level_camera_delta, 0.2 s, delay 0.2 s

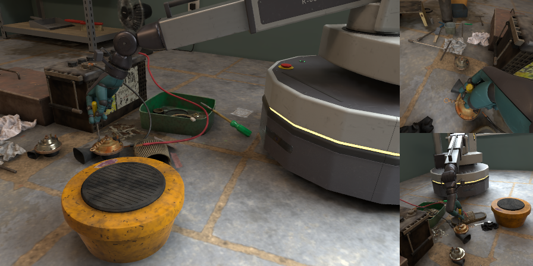R -279 387 842, 5 85 -53, -79 36 50, 0, tips 18 52 120, 28 59 122, 5 32 112, -8 29 64, -17 31 57. Camera 517, 1 45 89, 100 -3 0

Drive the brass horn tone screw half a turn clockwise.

R501501497500479501500t499507497i495488497m500511508r500500499l501500501
